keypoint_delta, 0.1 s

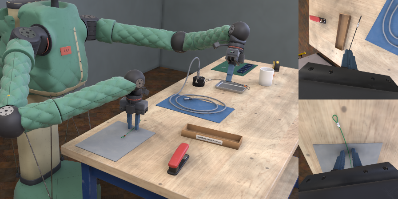R -42 705 1419, 0 100 0, 93 0 -36, 21. L 358 501 1490, -19 90 -40, 37 44 82, 0. Camera 720, 1 38 93, 100 -4 0

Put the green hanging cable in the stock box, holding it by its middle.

R500502501519499491480499506 L500500500501502503498498496
